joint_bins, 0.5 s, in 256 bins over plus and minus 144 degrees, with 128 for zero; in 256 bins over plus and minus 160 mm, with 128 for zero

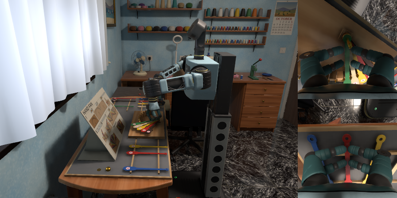R joints 95 103 -125 122 72 -65 -66, 296 -424 12, 0 1 -100, 1 100 1, 1, tips 19 -9 108, 19 8 108, -19 10 108, -19 -9 108. L joints 85 23 -107 114 82 -82 32, 325 50 51, -7 13 -99, -49 86 14, 14, tips 19 15 109, 19 -15 109, -19 -15 109, -19 15 109. Torso joints 685. Base. Camera 320 1376 662, 3 -95 -32, -100 -3 1

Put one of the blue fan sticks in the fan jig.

129 123 133 138 130 121 138 0 128 128 128 128 128 128 128 128 128 128 127 128 132 146 127 141 127 127 118 31 128 128 128 128 128 128 128 128 128 128 128 128 127 128 128 128
